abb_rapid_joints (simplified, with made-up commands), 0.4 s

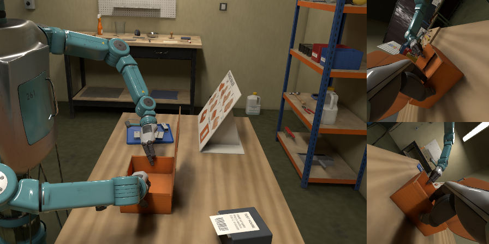R joints 34 35 -40 77 104 -58 -95, 487 -140 53, 25 37 -89, -5 93 37, 14, tips 16 27 124, 16 67 125, 6 44 69. L joints 83 37 -121 87 -7 13 59, 483 90 51, 26 -23 -94, -5 97 -26, 0, tips 15 -35 124, 17 -53 126, 7 -45 62. Torso joints 358. Base. Camera 596 -995 657, 0 93 -38, 100 2 4
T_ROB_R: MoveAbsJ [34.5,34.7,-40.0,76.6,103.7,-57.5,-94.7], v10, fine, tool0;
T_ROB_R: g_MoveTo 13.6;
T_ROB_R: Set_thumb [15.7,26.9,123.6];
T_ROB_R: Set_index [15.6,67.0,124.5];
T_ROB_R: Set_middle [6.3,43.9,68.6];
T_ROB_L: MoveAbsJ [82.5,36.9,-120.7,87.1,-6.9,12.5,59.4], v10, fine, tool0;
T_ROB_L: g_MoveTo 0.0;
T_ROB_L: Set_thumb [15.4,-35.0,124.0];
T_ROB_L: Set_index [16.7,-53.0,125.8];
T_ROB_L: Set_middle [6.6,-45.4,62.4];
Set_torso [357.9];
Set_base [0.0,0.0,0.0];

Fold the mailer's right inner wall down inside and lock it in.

T_ROB_R: MoveAbsJ [35.7,35.9,-44.4,78.8,99.9,-53.7,-89.6], v50, fine, tool0;
T_ROB_R: g_MoveTo 0.1;
T_ROB_R: Set_thumb [18.9,32.0,122.8];
T_ROB_R: Set_index [15.5,62.5,123.5];
T_ROB_R: Set_middle [6.3,43.4,69.5];
T_ROB_L: MoveAbsJ [82.4,36.8,-120.6,87.0,-6.9,12.7,59.3], v10, fine, tool0;
T_ROB_L: Set_thumb [20.6,-63.8,111.4];
T_ROB_L: Set_index [21.9,-25.0,111.6];
T_ROB_L: Set_middle [6.6,-45.4,62.3];
